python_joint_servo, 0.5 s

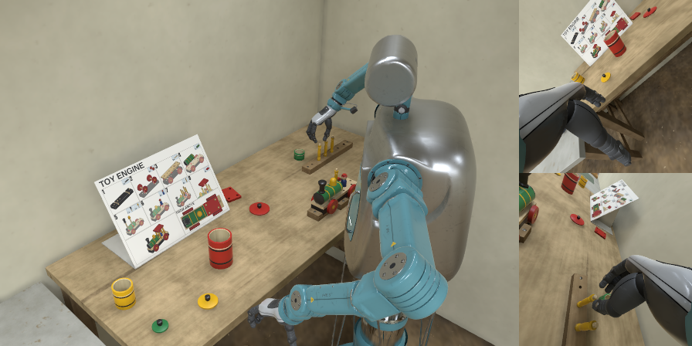R joints -2 102 -48 72 0 44 74, 308 -625 124, 0 0 -100, 87 49 0, 26, tips 15 26 125, 21 67 125, 4 68 125. L joints 45 103 -88 131 36 -14 36, 285 375 108, 1 0 -100, -89 45 -1, 96, tips 15 12 123, 21 -106 124, 4 -106 125. Torso joints 382. Base. Camera 119 1194 1092, 20 -82 -53, -97 -23 -1
right.servo_j([-0.029, 1.772, -0.833, 1.257, 0.002, 0.765, 1.295])
right.gripper.move(0.026)
right.move_thumb(0.015, 0.026, 0.125)
right.move_index(0.021, 0.067, 0.125)
right.move_middle(0.004, 0.068, 0.125)
left.servo_j([0.782, 1.797, -1.527, 2.282, 0.623, -0.248, 0.631])
left.gripper.move(0.096)
left.move_thumb(0.015, 0.012, 0.123)
left.move_index(0.021, -0.106, 0.124)
left.move_middle(0.004, -0.106, 0.125)
torso.move(0.382)
base.move(0.000, 0.000, 0.000)

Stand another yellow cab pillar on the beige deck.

right.servo_j([-0.061, 1.678, -0.760, 1.196, -0.091, 0.757, 1.322])
right.move_thumb(0.015, 0.027, 0.125)
right.move_index(0.021, 0.067, 0.126)
